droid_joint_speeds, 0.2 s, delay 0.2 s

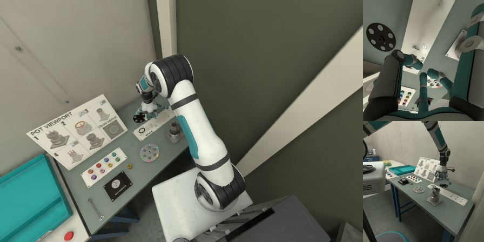R joints -9 44 91 0 46 -160, 640 98 135, 0 0 -100, -98 18 0, 17, tips 0 -16 132, 113 -37 129, 9 14 132, -10 13 132, -109 -35 133. Torso joints 807. Camera 11 158 885, 55 -24 -80, -40 -92 0

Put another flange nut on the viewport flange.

[0.00, 0.42, -0.13, 0.00, -0.29, 0.01, 0.89, 0.000, 0.000, 0.000, 0.000, 0.000, 0.000, 0.000, 0.000, 0.000, 0.000, 0.000, 0.000, 0.000, 0.000, 0.000, 0.000]
